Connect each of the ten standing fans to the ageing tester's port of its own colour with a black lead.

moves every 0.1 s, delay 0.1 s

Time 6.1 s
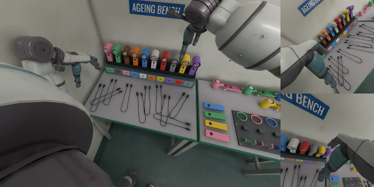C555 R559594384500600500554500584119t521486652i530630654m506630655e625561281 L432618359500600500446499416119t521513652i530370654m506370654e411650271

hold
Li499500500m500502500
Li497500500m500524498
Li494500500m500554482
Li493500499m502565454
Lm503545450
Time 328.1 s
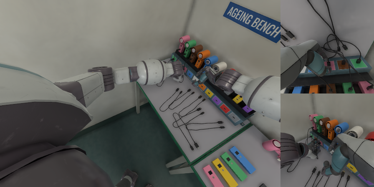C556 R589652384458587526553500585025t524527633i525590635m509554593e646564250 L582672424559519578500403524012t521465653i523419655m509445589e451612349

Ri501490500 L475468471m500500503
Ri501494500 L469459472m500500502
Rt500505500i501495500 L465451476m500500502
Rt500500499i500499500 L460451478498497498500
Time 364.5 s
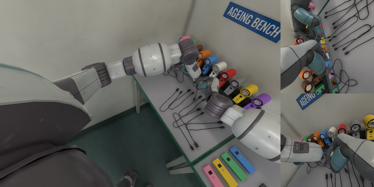C555 R583637372464553577590498544000t524547633i528563635m509556578e644594227 L573645391495582558413468538012t521465653i523419655m509446592e447610351

R476480507508510504500e473541508 L485506506477474490500
R478484506507508503500e476533509 L486507506477473490500
R485487505505506502500e481523507 L487507506477473490500
R490493503503504502500e485518504 L487509505477474491500
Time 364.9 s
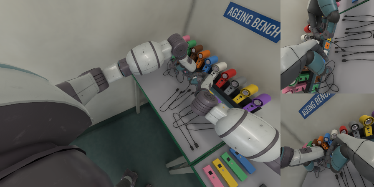C555 R575630374471544585594500533000t524548633i528563635m509556578e635607230 L567648392493597525401491510012t521465653i523419655m509446592e443616346

R496497502502502501500 L487510504477474491500
L488510503477474490500
R500500500 L490512501477474490500
L493513499478475490500
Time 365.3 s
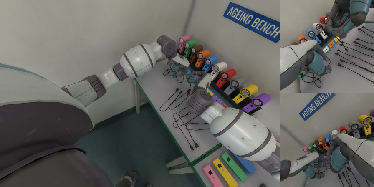C555 R574629375472542586595500531000t524548633i528563635m509556578e633610230 L562652392504599491403502474012t521465653i523419655m509446592e439623339

L499515495481479492500
L505515493486483494500
L510513492491490496500
L511509492496495498500
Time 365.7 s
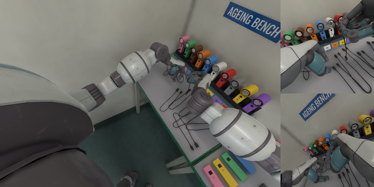C555 R574629374472542586595500531000t524548633i528563635m509556578e633610230 L564657389518594472413502451012t521465653i523419655m509446592e439630332

L507505495
hold
L500500500
hold
